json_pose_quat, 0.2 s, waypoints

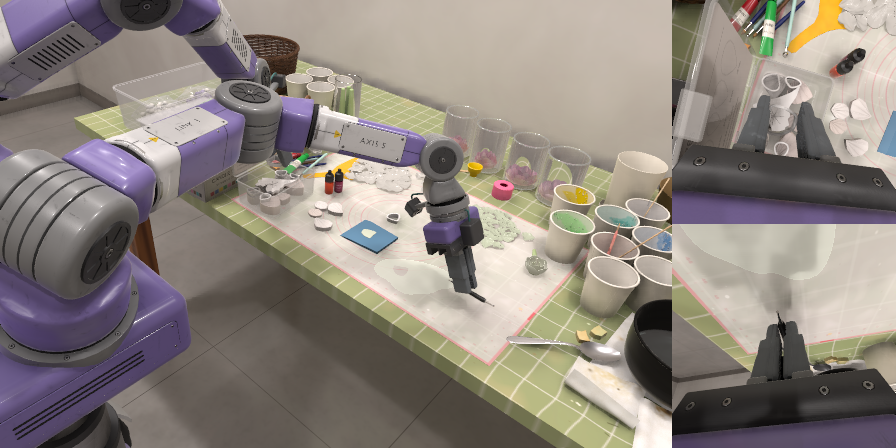R 557 -372 47, -1 -44 -90, 100 -3 0, 8. L 564 95 102, 45 13 -88, 19 -98 -5, 32. Camera -111 -636 629, 63 52 -57, 67 -74 5
{"right": {"position": [0.557, -0.372, 0.047], "rotation": [0.156, 0.701, 0.677, -0.160], "gripper": 0.008}, "left": {"position": [0.564, 0.095, 0.102], "rotation": [0.048, -0.966, -0.086, -0.238], "gripper": 0.032}}

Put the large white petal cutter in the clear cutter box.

{"right": {"position": [0.557, -0.372, 0.045], "gripper": 0.007}, "left": {"position": [0.564, 0.095, 0.099], "gripper": 0.029}}
